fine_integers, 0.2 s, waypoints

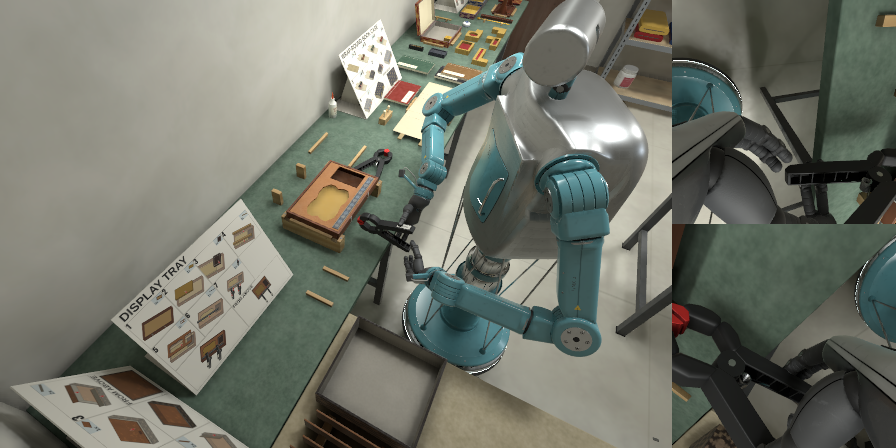R 348 55 88, 44 90 -2, -3 -1 -100, 85, tips 15 0 125, 24 98 126, 7 102 125. L 317 126 85, 25 -97 0, 0 0 100, 60, tips 15 -9 124, 24 -84 125, 7 -84 125. Base. Camera 503 812 1011, 4 -64 -76, -100 -7 1
34839,5503,8834,-15552,3836,-3407,8507,1511,-10,12507,2399,9816,12581,663,10179,12530,31658,12639,8456,15618,2028,2005,5983,1519,-938,12439,2362,-8397,12522,685,-8445,12544,0,0,0

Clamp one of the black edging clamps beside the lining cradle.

35563,5226,8533,-15414,3451,-3413,7041,1683,4056,12161,2215,7777,12768,626,7820,12432,31655,12636,8466,15618,2021,2006,5997,1524,-926,12439,2359,-8411,12523,682,-8458,12547,1,7,-1
